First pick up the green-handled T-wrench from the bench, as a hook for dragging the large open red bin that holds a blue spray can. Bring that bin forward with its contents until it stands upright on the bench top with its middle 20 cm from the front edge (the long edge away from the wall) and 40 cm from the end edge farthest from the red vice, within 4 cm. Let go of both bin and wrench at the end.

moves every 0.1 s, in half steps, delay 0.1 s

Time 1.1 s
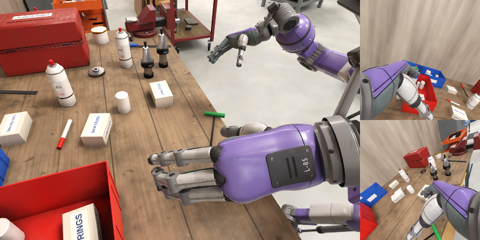C542 R538590423446557437433517572096t515488623i521606624m504606625r487607622e636606458 L505556300447558562581513557096t515512623i521394624m504394625r487393622e559584231

hold
Rm500498500
Ri498500500m500481499r500489501
Ri496500500m500456485r500458494
Ri495500500m502445462r502437467
Rm502458456r503449447
Ri498500500m502482469r502477457
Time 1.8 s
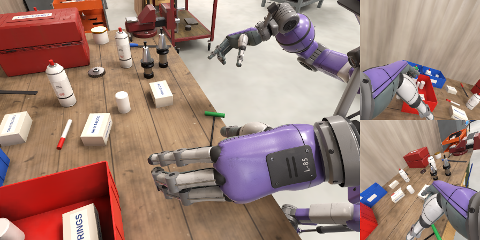C542 R538590423446557437433517572076t515488623i517605624m505553600r488551603e636606458 L505556300447558562581513557096t515512623i521394624m504394625r487393622e559584231

Rr501496479
Rm500499494r500499493
Rm500500495r500500495
R500508500502496501500
R497518501506490500500
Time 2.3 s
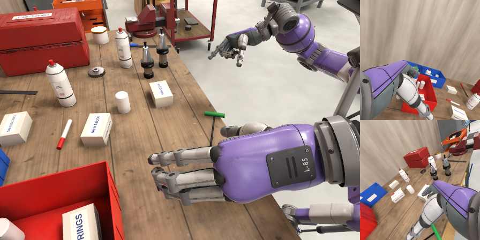C542 R538590423446557437433516572072t515488623i516605624m506544575r490540567e636606458 L505556300447558562581513557096t515512623i521394624m504394625r487393622e559584231

R496534501511482499500
R494550500515476499500
R493560502518472497500
R493560502518470497500
R494564500520466498500
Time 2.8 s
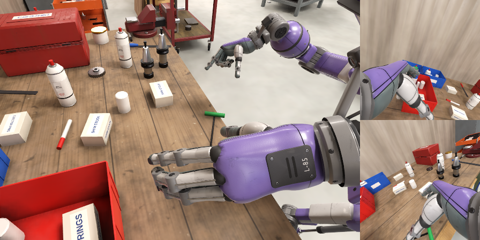C542 R537602423460565436420509559072t515488623i516605624m506544574r490540566e638609458 L505556300447558562581513557096t515512623i521394624m504394625r487393622e559584231

R494562500519468500500
R494564500519468500500
R492564499520468498500
R494566500518470497500
R496572501515474499500
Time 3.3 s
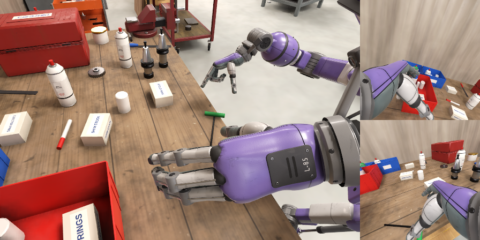C542 R536619423480577439406502533072t515488623i516605624m506544574r490540566e637614456 L505556300447558562581513557096t515512623i521394624m504394625r487393622e559584231

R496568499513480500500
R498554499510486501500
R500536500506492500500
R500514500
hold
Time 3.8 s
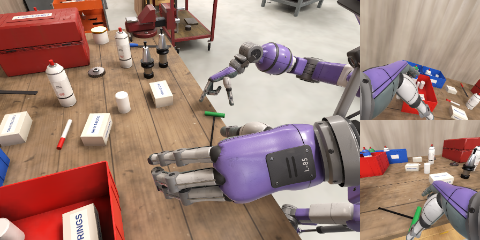C542 R536634423489582444402500519072t515488623i516605624m506544574r490540566e636619454 L505556300447558562581513557096t515512623i521394624m504394625r487393622e559584231

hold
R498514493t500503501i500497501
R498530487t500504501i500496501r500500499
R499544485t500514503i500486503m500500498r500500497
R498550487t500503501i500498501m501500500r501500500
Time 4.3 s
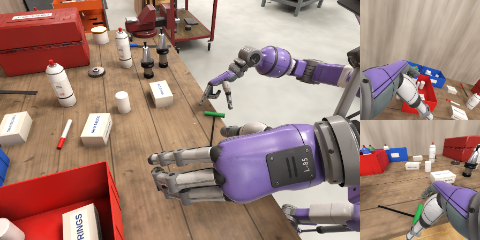C542 R536638421489582444402500520067t515491624i516602625m506544574r490540566e636620453 L505556300447558562581513557096t515512623i521394624m504394625r487393622e559584231

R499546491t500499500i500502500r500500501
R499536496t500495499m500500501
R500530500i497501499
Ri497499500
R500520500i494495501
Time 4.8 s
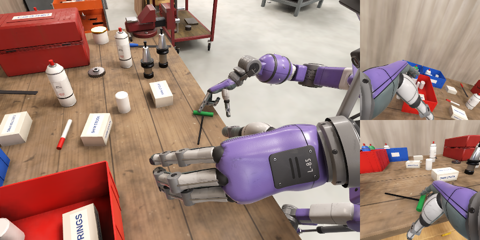C542 R535644420486582444402496520068t515492624i520607624m506544574r490540566e638624452 L506556300447558562581513557096t515512623i521394624m504394625r487393622e559584231

Ri493492502
Ri492490503
Ri491488503
R502514501i491487503
R504500501i491486503
R504484501i493485503
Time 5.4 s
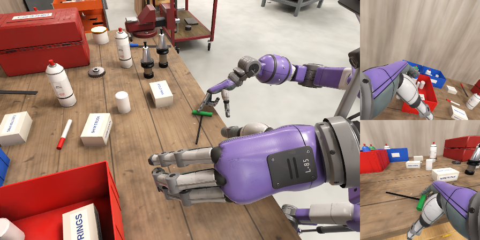C542 R535644420485582444402496519069t515492624i519608623m506544574r490540566e638624452 L505556300447558562581513557096t515512623i521394624m504394625r487393622e559584231

R497476501499502491500i493485503
R487474502i497490502
R467480504i500501500
R454490506i502507499
R453502508i503508499
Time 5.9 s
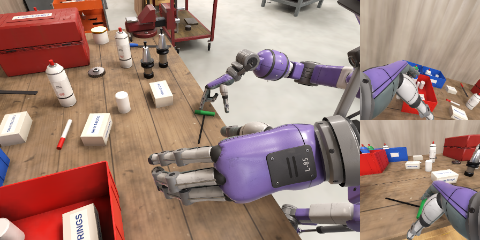C542 R532639420488582444402500520061t515492624i511593627m506544574r490540566e633622452 L505556300447558562581513557096t515512623i521394624m504394625r487393622e559584231

R460510506500502500500i503506499
R476520503
R487526502
R495530503
R500528500
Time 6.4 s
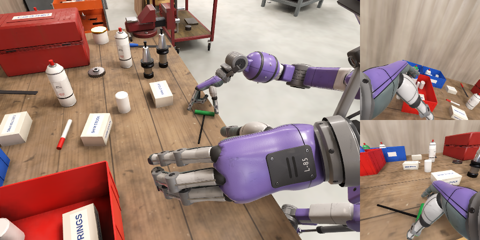C542 R523643421488582444402500521065t515492624i515601625m506544574r490540566e625623449 L505556300447558562581513557096t515512623i521394624m504394625r487393622e559584231

R502520501t499500500
hold
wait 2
R500502500
R500506500t499501500
R500510500
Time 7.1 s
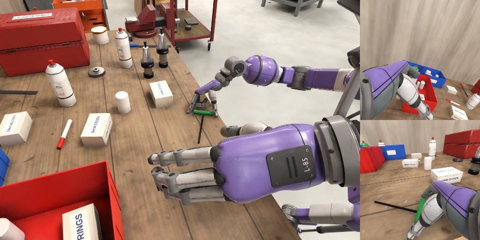C542 R523647421488582444402500521067t515491624i515602625m506544574r490540566e626625449 L505556300447558562581513557096t515512623i521394624m504394625r487393622e559584231

R500500500
hold
Rt498502501
hold
hold
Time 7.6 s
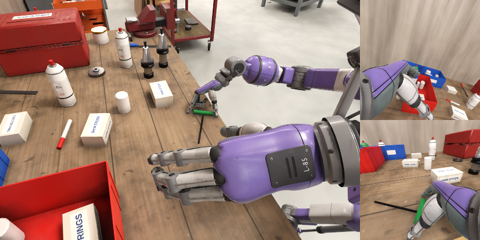C542 R523647422488582444402500521066t515492624i515602625m506544574r490540566e626625449 L505556300447558562581513557096t515512623i521394624m504394625r487393622e559584231

hold
hold
R501498504500498500500t500499500i500498500
R502496507500494500500i500495501
R502496507i500495500
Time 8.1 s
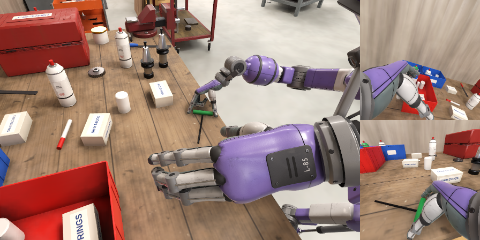C542 R523647422489582444402500520065t515492624i515600625m506544574r490540566e626625449 L505556300447558562581513557096t515512623i521394624m504394625r487393622e559584231

Ri500495500
Ri500496500
Ri500496500
Ri500496500
Ri500496500
Ri500496500
Ri500496500
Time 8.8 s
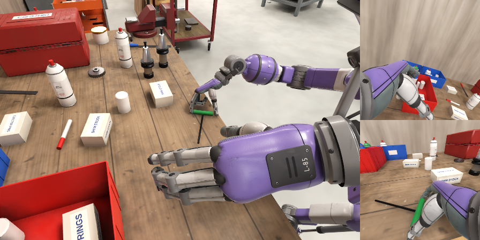C542 R523646423490582444402500518061t515491624i515590626m506544574r490540566e625624449 L505556300447558562581513557096t515512623i521394624m504394625r487393622e559584231

Ri500496500
Ri500496500
Rt500502501i500499500
Rt500506501i500496500m500500498r500500498
Ri500497500m500500497r500500497
Rt500505501i500495500m500500497
Rm500500497r500500497
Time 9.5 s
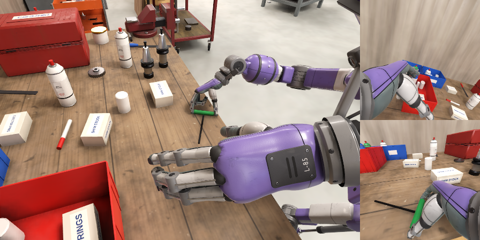C542 R523646423490582444402500518057t515494624i515587625m506544572r490540564e625624449 L505556300447558562581513557096t515512623i521394624m504394625r487393622e559584231

Rm500500497
Rr500501498
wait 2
R499480497500498500500
R497458495500496500500
R494440485500494500500
R490434472500490500500
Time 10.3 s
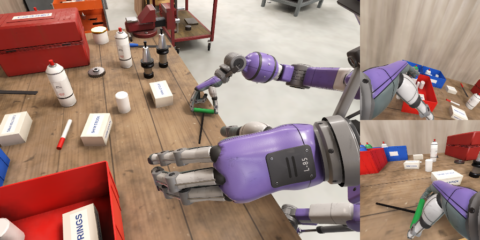C542 R523642422490582443401500517057t515493624i515586625m506544569r490541561e624623449 L505556300447558562581513557096t515512623i521394624m504394625r487393622e559584231

R482436452500486500500
R474442437500484500500
R468446424500484500500
R465448415500482500500
R463446408500480500500
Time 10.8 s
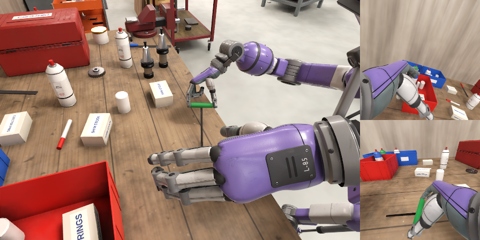C542 R518626409497582443400500505057t514493624i515586625m506544569r490541561e612617447 L505556300447558562581513557096t515512623i521394624m504394625r487393622e559584231

R462446410500480500500
R464448412500482500500
R464446410500482500500
R465446408500480500500
R462446410499480502500
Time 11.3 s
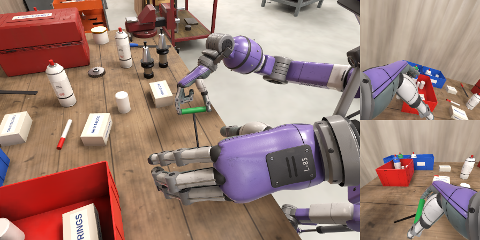C542 R509612385508582443401501487057t514493624i515586625m506544569r490541561e592608437 L505556300447558562581513557096t515512623i521394624m504394625r487393622e559584231

R465450415499482502500
R468450418500484500500
R476462437500488500500
R483474456499492502500
R490486478499496502500
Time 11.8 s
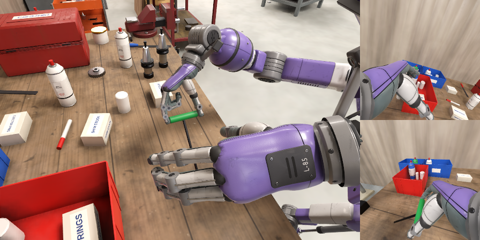C542 R501599363517582445404501471057t514493624i515586625m506544569r490541561e577596421 L505556300447558562581513557096t515512623i521394624m504394625r487393622e559584231

hold
hold
hold
hold
R496492492502500507500t500507501i501492500
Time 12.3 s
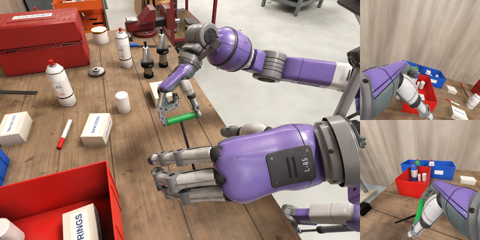C542 R500597360518582446405500469057t514493624i515586625m506544569r490541561e575594418 L505556300447558562581513557096t515512623i521394624m504394625r487393622e559584231

R492484480506500515500t501517503i502482499m500500499r500500499
R487472468509500524500t501529502i503471496m500500498r500501498
R482466458511502531500t502533501i503468494m500500497r500501497
R482462454514502534500t501534501i502467494m500500497
R480460451513502536500m500500497r500501497
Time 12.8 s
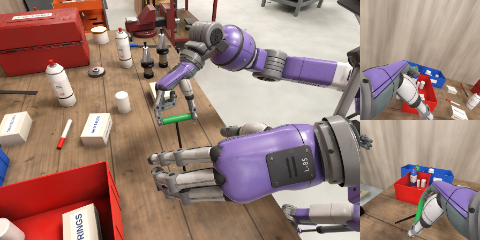C542 R496593354504587450406486469054t514496625i516585626m506544567r490542559e574592416 L505556300447558562581513557096t515512623i521394624m504394625r487393622e559584231

R482462454513502536500m500501498e493472489
R482460454513500536500m500501498e495468490
R482462454513500536500e497464491
R480462453513502536500e496464486
R480462453513502536500e497456484
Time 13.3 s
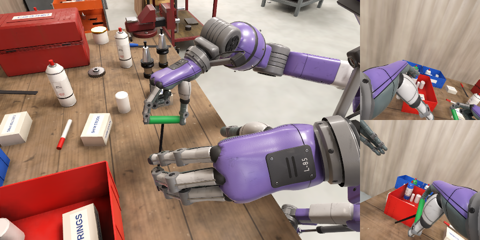C542 R490582342474589462414461466053t514496625i514585625m506545563r490543556e573584413 L505556300447558562581513557096t515512623i521394624m504394625r487393622e559584231

R479466455512502535500e499450485
R470470458512500533500e499448479
R461476466511500529500e496454467
R458480474507500523500e495460465
R462486481505502516500e498470468
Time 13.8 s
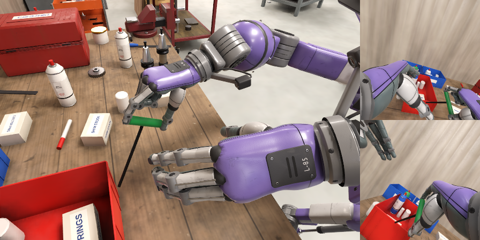C542 R482573331448580472429441461054t514496625i514585625m506545563r490543556e572572407 L505556300447558562581513557096t515512623i521394624m504394625r487393622e559584231

R477490492503502509500
R492498499
hold
hold
R496514499e502496501
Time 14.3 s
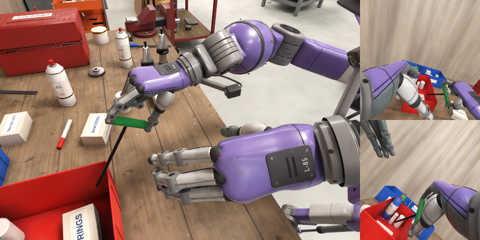C542 R476571329441577475434436460054t514496625i514585625m506545563r490543556e572568402 L505556300447558562581513557096t515512623i521394624m504394625r487393622e559584231

R490530499501500498500e501492496
R485544495501502498500e497496489
R480554489501502498500e494504481
R478558484501502498500e489518475
R477556480e485530470
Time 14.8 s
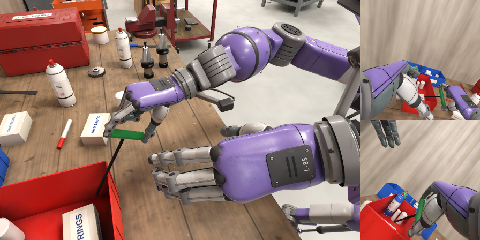C542 R473580327442578476433437460054t514496625i514585625m506545563r490543556e571567400 L505556300447558562581513557096t515512623i521394624m504394625r487393622e559584231

R478554478e485534468
R478552476e486536466
R482542479500500500500e489538469
R488530485e492530479
R501518496t501532501
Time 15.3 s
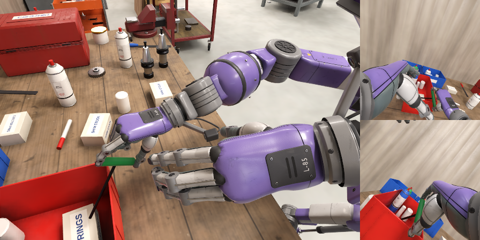C542 R467594321442578476432438460054t514496625i514585625m506545563r490543556e568576392 L505556300447558562581513557096t515512623i521394624m504394625r487393622e559584231

R517508506501500498500
R530500516504500493500
R537496523508500490500
R543496529509498486500
R548496535510498482500
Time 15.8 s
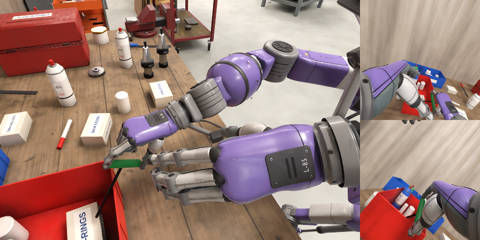C542 R472596323445580478430441459053t514497625i514586625m506545563r490543556e569576397 L505556300447558562581512557096t515512623i521394624m504394625r487393622e559585231

R553496538513498481500
R557496538513498481500t500530500i504466494
R559496538513498481500
R557496538513498481500
R555496539513498479500
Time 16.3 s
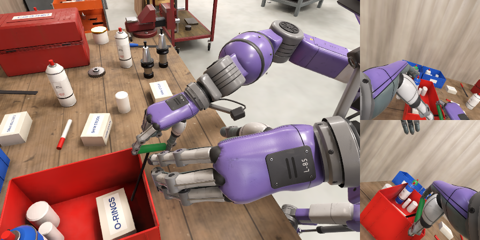C542 R486595333457589485424455453053t514498625i515587625m506545563r490543556e574567409 L505556300447558562581512557096t515512623i521394624m504394625r487393622e558585231

R555496537513498479500
R557496538513498481500
R557496538513500481500
R555498537513500481500
R555498537511498480500
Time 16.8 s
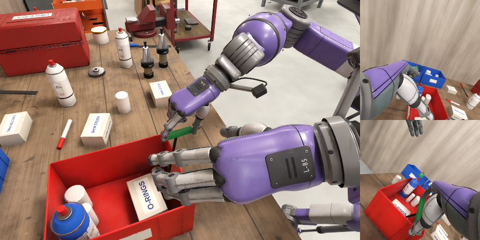C542 R501594344471596494419473448053t514498625i515587626m506545563r490543556e581560419 L505556300447558562581512557096t515512623i521394624m504394625r487393622e558585231

R555498537511498480500
R556498540513498481500
R557498538512498483500
R559498538509498484500
R559498538506500487500
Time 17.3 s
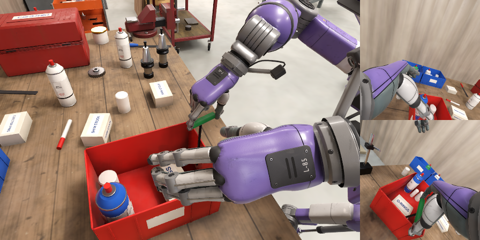C542 R516594354486599504417490445053t514498625i515586626m506545563r490543556e587557426 L505556300447558562581512557096t515512623i521394624m504394625r487393622e558585231

R560500541505500491500
R560500541e544492540
R562498542
R559498538501500496500
R555500537
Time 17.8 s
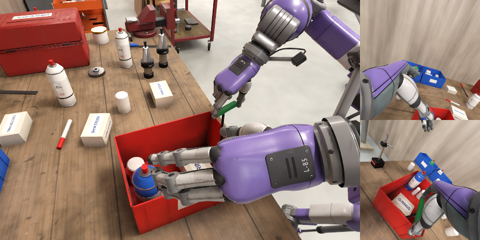C542 R532594365491599507417496444053t514498625i515586626m506545563r490543556e598555437 L505556300447558562581513557096t515512623i521394624m504394625r487393622e558585231

R543500529
R533500521
R518500510t502529501
R505500504
hold
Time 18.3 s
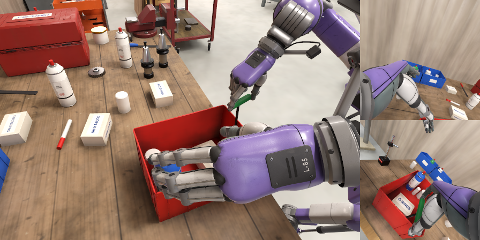C542 R542594371491599507417497444053t514498625i515586626m506545563r490543556e607557444 L505556300447558562581513557096t515512623i521394624m504394625r487393622e558585231

hold
R490486499t501527501i503467495
R479474499496502499500t501523501i502470496
R478464510491504497500t501521501i502473496
R480460523487508496500t501521502i501476497
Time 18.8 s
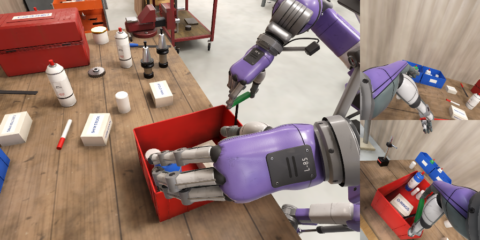C542 R540591371492600506417497445054t515496625i516585626m506545563r490543556e606556443 L505556300447558562581513557096t515512623i521394624m504394625r487393622e558584231

R481450540478512495500t501520502i502477497e519502513
R480442548472514495500i502479498e524506516
R481440553473514493500t500520502i501479498e520508515
R478438554471514493500t501519502i501480498e513508511
R479444550473516493500
